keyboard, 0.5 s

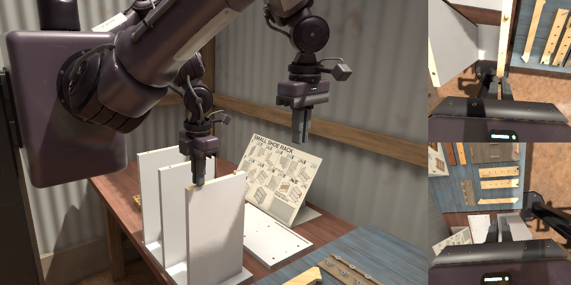R 185 199 651, 1 100 0, -81 1 -59, 7. L -37 339 736, 0 100 0, 59 0 -81, 6. Base. Camera 711, 0 31 95, 100 -1 0

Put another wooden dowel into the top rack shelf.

L> d1 r4 x6
